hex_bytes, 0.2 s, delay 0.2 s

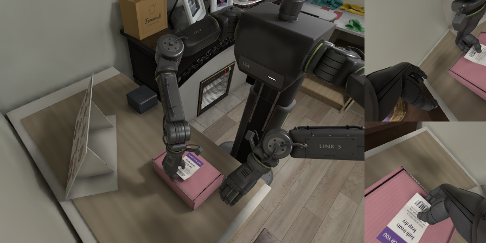R 8 722 422, 34 88 32, -58 46 -67, 15, tips 13 27 105, 17 56 105, 3 54 106, -10 52 102, -24 55 92. L 160 614 296, 0 100 0, 85 0 53, 53, tips 13 -7 105, 18 -72 106, 3 -72 105, -11 -73 102, -23 -74 92. Base. Camera 824, 1 73 68, 100 -2 0

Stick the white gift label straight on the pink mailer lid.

8027FA81D6447CB7F1CBC8008008007F27E47FB800800800800800800800800800800800800800800800584800800800800800800800800800800800800800800800800800800
